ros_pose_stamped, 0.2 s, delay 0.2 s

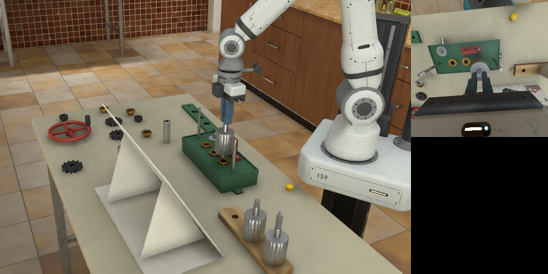R 215 -334 199, 0 0 -100, 57 83 0, 11. Base. Camera 1325 170 776, -79 -40 -47, -47 88 4
pose: {position: {x: 0.2151, y: -0.3344, z: 0.1994}, orientation: {x: 0.296, y: 0.955, z: -0.002, w: 0.001}}
gripper: {position: 0.0107}
base: {forward: 0.0000, left: 0.0000, turn_left: 0.000}

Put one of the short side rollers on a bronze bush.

pose: {position: {x: 0.2150, y: -0.3342, z: 0.1876}, orientation: {x: 0.296, y: 0.955, z: -0.003, w: 0.001}}
gripper: {position: 0.0000}
base: {forward: 0.0001, left: 0.0000, turn_left: 0.000}
